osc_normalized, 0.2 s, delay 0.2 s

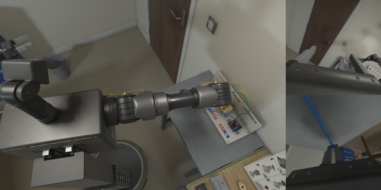R 300 -535 41, 37 46 -81, -85 51 -10, 10. L 535 207 518, 46 -88 -8, -83 -46 31, 110. Base. Camera -223 -325 1186, 46 -1 -89, -14 -99 -7

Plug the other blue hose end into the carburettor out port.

[0.022, -0.209, 0.069, -0.409, -0.090, 0.111, 1.00, 0.000, 0.000, 0.000, 0.000, 0.000, 0.000, -1.00, 0.000, 0.000, 0.000]
